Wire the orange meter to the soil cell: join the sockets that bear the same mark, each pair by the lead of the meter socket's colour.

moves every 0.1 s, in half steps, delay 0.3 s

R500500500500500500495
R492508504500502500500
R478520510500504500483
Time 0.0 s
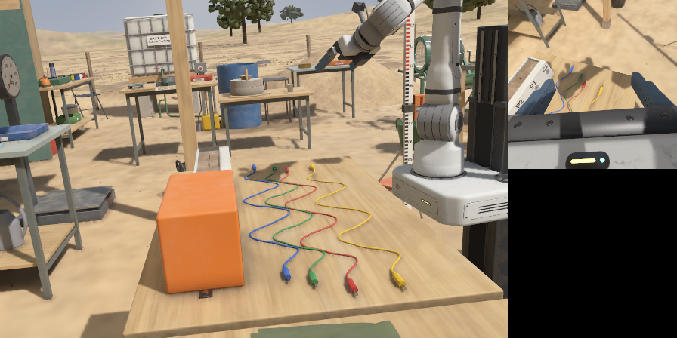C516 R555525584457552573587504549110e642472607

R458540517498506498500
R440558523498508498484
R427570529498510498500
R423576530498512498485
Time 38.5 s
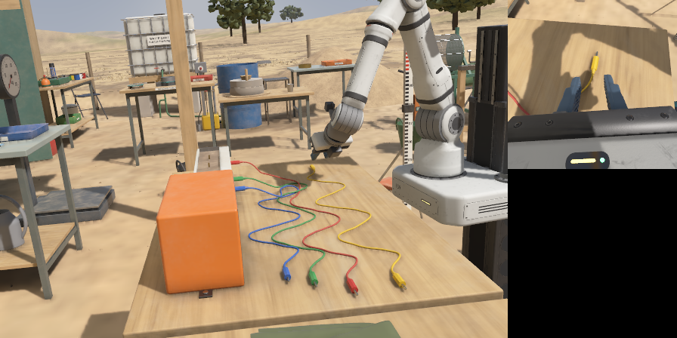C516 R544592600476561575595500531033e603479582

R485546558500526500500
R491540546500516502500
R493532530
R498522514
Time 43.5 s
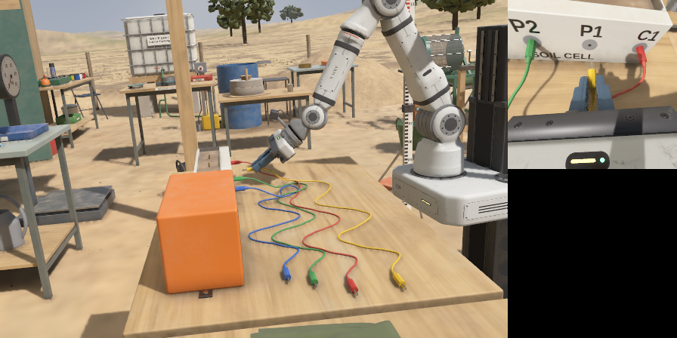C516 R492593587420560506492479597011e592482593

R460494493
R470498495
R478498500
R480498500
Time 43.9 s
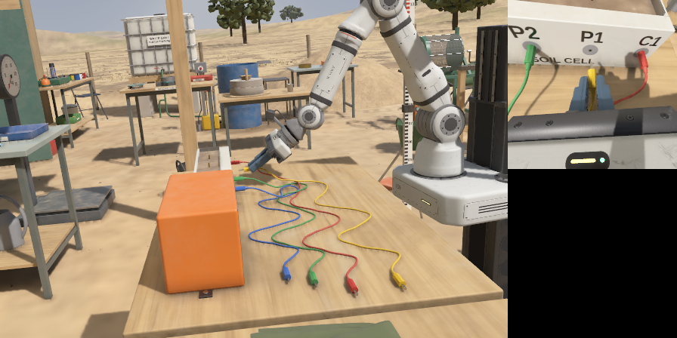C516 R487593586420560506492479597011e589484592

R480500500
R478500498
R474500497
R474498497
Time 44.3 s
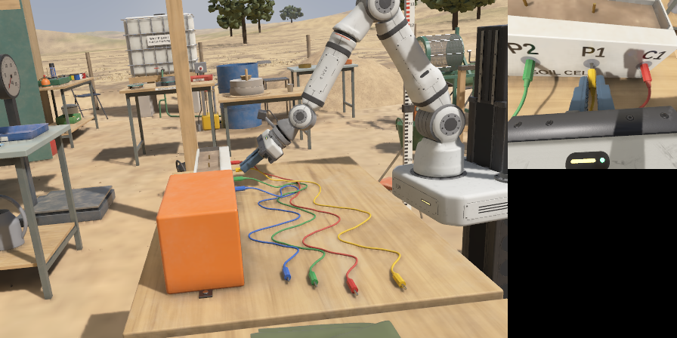C516 R483593586420560506492479597011e587485592

R472498497
R472498497
hold
R480498498
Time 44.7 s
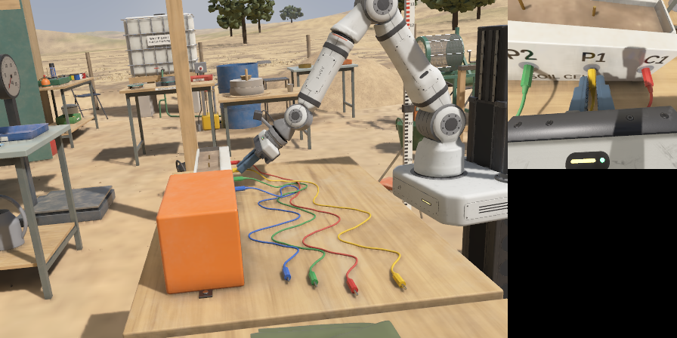C516 R481593585421561506492479597011e585486592

hold
hold
hold
R494496498
R502496500
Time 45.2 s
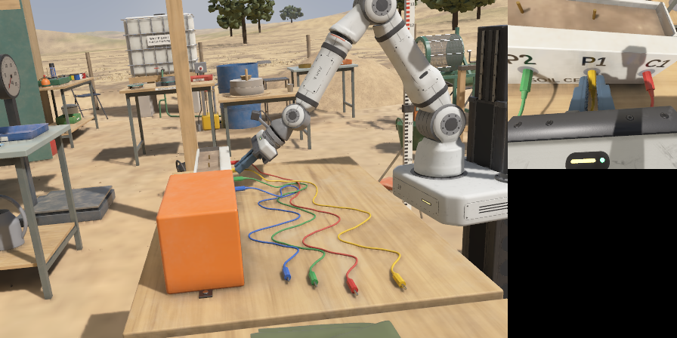C516 R480593585421561507492479598011e585486592

R506496500
hold
hold
R504498500500500500522
hold
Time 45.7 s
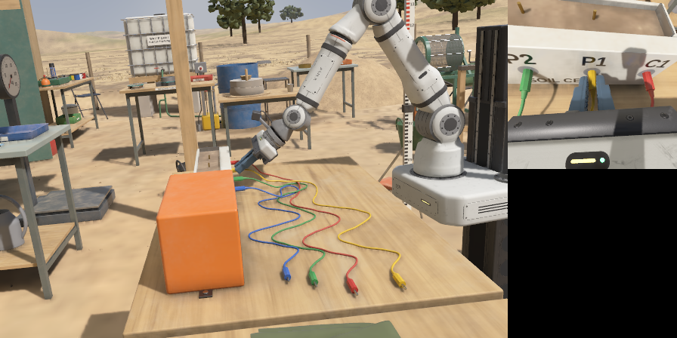C516 R480593585420560506492479597011e585486592

hold
R502498500
hold
hold
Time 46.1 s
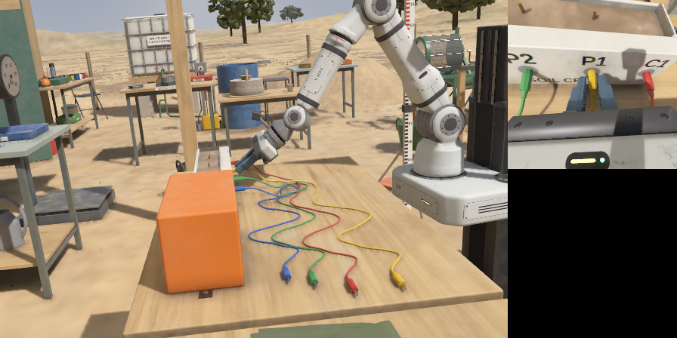C516 R480593585420560506492479597025e586486592

R502496500
R512484498
R524464494500498500500
R542444477500490496500
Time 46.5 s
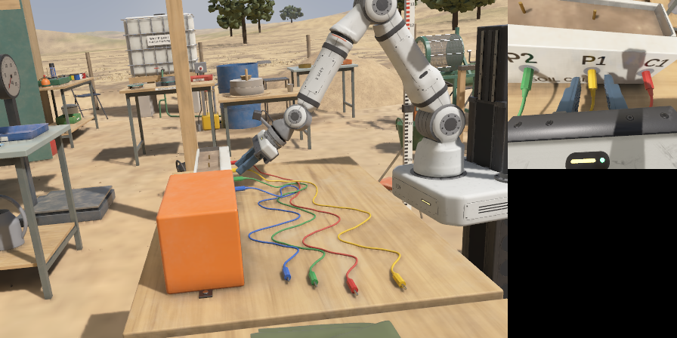C516 R480593585420560506492479597033e586486592

R553434455500482492500
R552442423500472490500
R544462401500466488500
R536482387500462486500
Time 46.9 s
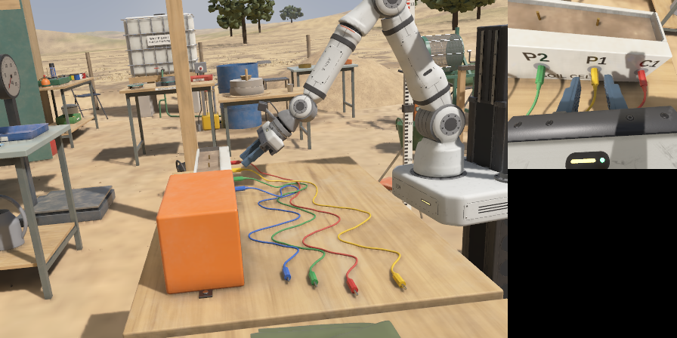C516 R488583581421562502486479597033e597480593

R530490383498462486500
R528494383498462486500
R524496382498460486500
R522498382498460486500
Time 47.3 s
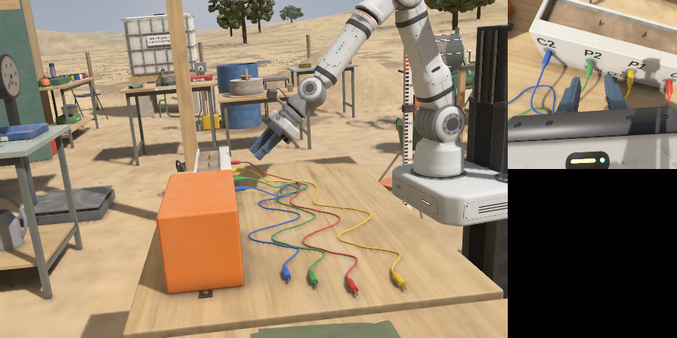C516 R496578560429568483461481590033e605477591

R520500382496460488500
R518504384494460490500
R518506384492460490500
R514508386492460492500
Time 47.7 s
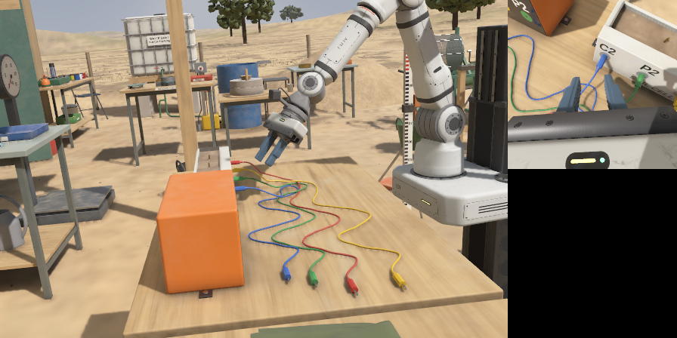C516 R501577537442574465437487577033e603478587

R512512386492460492500
R510516386490460492500
R508518386490460494500
R506520388488460496500
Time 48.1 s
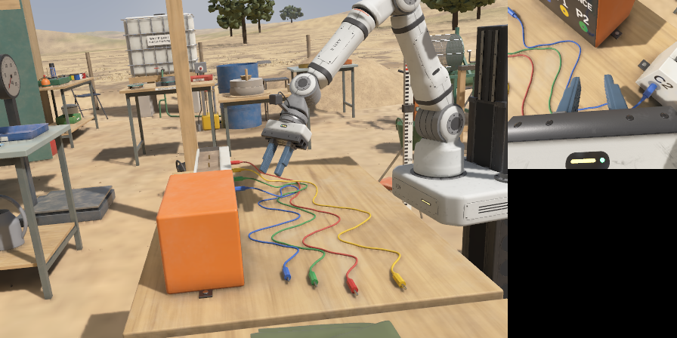C516 R504579515458575449418494557033e597482580

R504522388486462496500
R504524390484462496500
R502524392482462498500
R500524394482462502500
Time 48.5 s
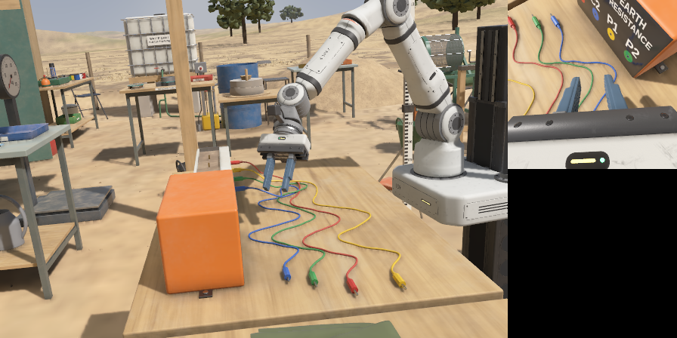C516 R506583492477572434406500534033e586490571

R498526396480464504500
R498526406480468504500
R496524420480474504500
R493520440484480504500
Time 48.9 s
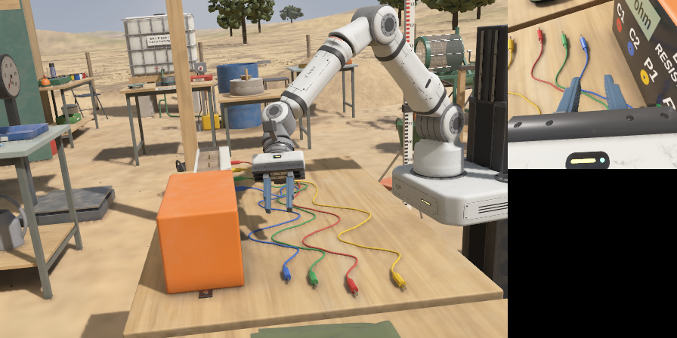C516 R506587471495564423400502508033e576503561

R495516458490488502500
R496510480494494502500
R498502492
R498500500
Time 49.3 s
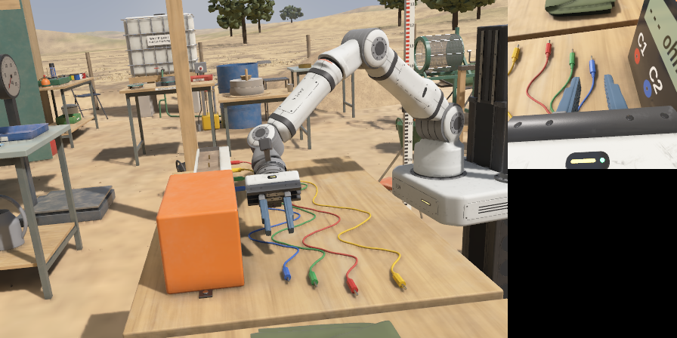C516 R506592458506555417400501493033e569515554

hold
hold
R504514482
R507528462
R511542448
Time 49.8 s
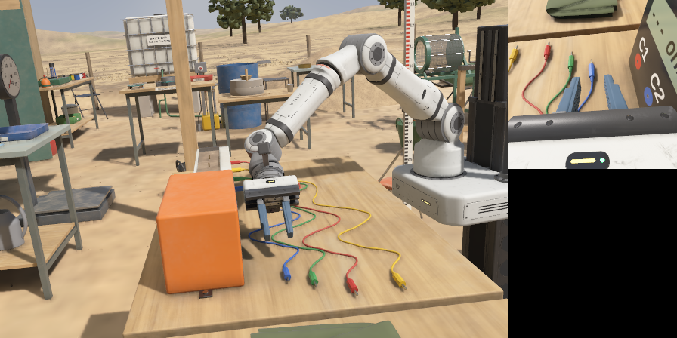C516 R505592457507554416400500492033e568516553

R509544450
R507540462
R503532472
R502522486500502500500
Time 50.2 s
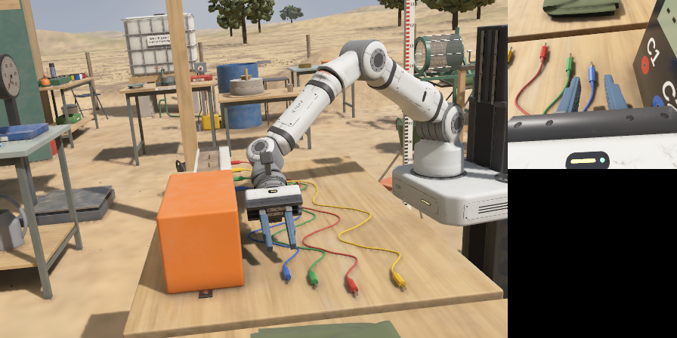C516 R507598449507554416400500492033e567522548

R502516494
R500508498
hold
hold
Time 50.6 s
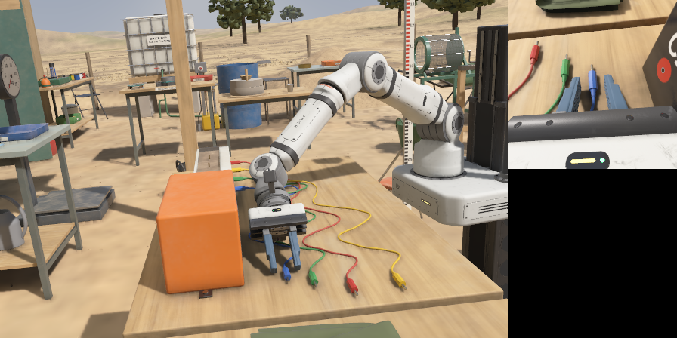C516 R508604444506555416400500493033e567526545

R500506498502500500467
hold
hold
hold
hold
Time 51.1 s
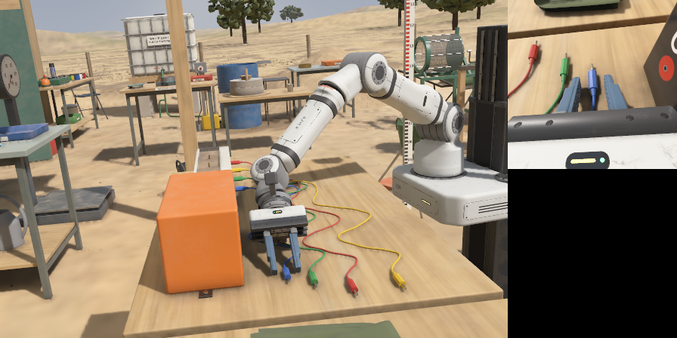C516 R507604444506555416400500493033e567526545

hold
R506506500500498498500
hold
hold
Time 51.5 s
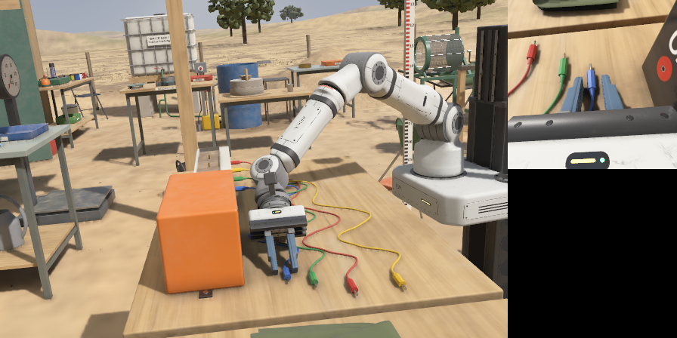C516 R507604444505555416400499493017e567526545

hold
R504498500502500498500
R506484500502502498500
R504474502504512498500
R498474504506526498500
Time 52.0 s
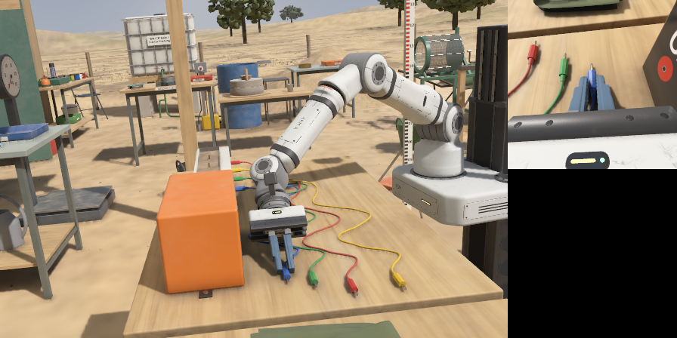C516 R507604444506554416400500493012e567527545

R496484506508536496500
R496488506508538496500
R494488510508540498500
R494488510508540498500
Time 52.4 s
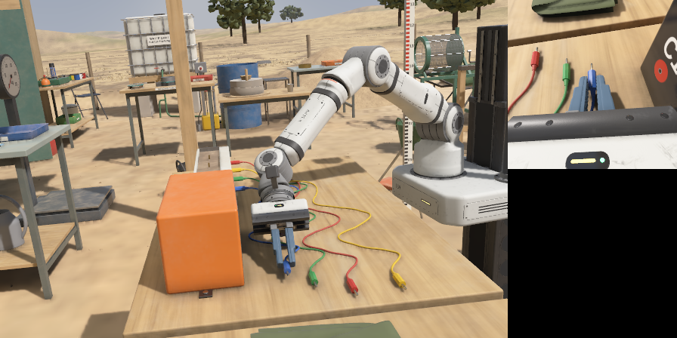C516 R507600445497557418400502504012e571520545

R496490512508540498500
R494490514506540498500
R496492516504542500500
R494494518504542500500
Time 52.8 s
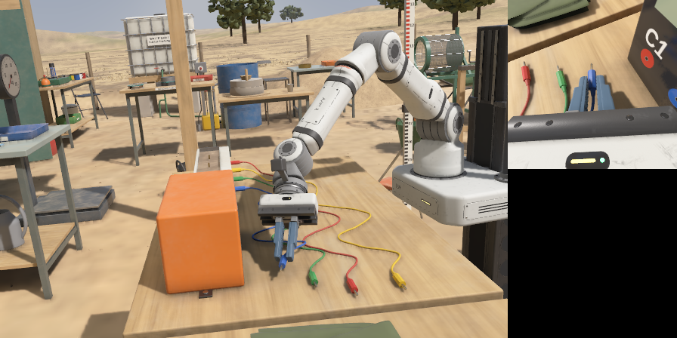C516 R506598446477561424405503531012e578512545

R496494518504540502500
R494494518504540502500
R496496518504542502500
R496496520502542504500
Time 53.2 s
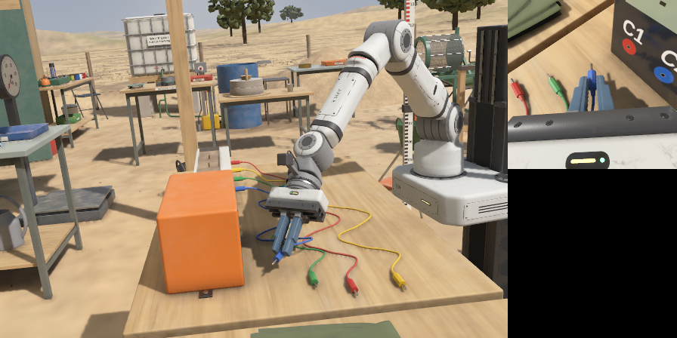C516 R505596450457563435418503557012e584508544

R496496520502540504500
R496494522500540506500
R496496522500540506500
R496496522500540506500
